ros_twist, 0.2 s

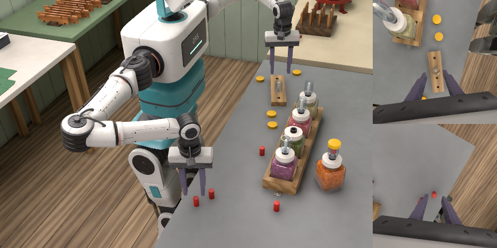R 282 -375 65, 0 0 -100, -95 -31 0, 44. L 372 311 129, 0 0 -100, -95 -32 0, 54. Base. Camera 744 -1269 1096, -37 71 -61, 91 41 -8

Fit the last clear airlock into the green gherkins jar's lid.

right_twist: {linear: {x: 0.000, y: 0.000, z: 0.000}, angular: {x: 0.00, y: 0.00, z: 0.00}}
right_gripper: {position: 0.044}
left_twist: {linear: {x: -0.023, y: 0.025, z: -0.083}, angular: {x: 0.00, y: 0.00, z: 0.00}}
left_gripper: {position: 0.054}
cmd_vel: {linear: {x: 0.000, y: 0.000}, angular: {z: 0.00}}
